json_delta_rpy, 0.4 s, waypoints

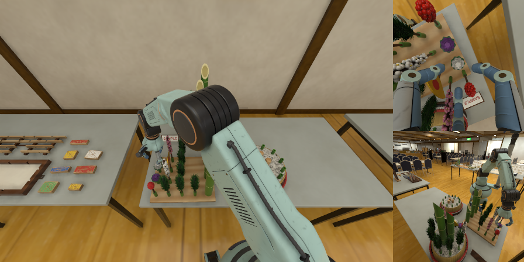R 487 339 186, -4 13 -99, 91 42 1, 60, tips 0 -38 147, 33 19 147, -33 19 147. Base. Camera 49 197 817, 67 -11 -73, -16 -99 0

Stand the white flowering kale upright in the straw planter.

{"arm": {"position": {"x": -0.9, "y": 0.5, "z": -63.9}, "rotation": {"roll": 0.2, "pitch": -0.4, "yaw": 0.0}, "thumb": {"thumb_x": 0.0, "thumb_y": 0.2, "thumb_z": 0.1}, "index": {"index_x": 0.3, "index_y": 0.1, "index_z": 0.1}, "middle": {"middle_x": 0.2, "middle_y": -0.2, "middle_z": 0.2}}}
